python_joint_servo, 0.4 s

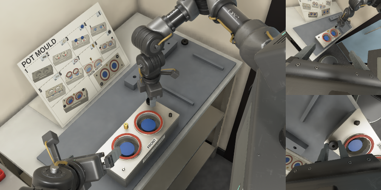R joints 85 58 -108 111 -70 -11 107, 427 -399 923, 0 -1 -100, -57 82 0, 29. L joints 89 36 -65 118 -62 16 -65, 458 35 1234, -4 -75 -66, -92 -24 32, 110. Torso joints 839. Base. Camera 223 426 2001, 17 -61 -78, -97 -26 -1
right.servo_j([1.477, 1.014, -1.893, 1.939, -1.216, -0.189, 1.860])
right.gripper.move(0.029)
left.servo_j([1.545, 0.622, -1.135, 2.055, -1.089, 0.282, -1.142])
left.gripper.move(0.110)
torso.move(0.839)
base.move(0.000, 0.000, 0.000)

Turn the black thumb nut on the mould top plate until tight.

right.servo_j([1.440, 1.018, -1.845, 1.924, -1.227, -0.190, 2.677])
right.gripper.move(0.016)
left.servo_j([1.543, 0.621, -1.137, 2.050, -1.089, 0.283, -1.146])
base.move(0.000, 0.000, 0.001)
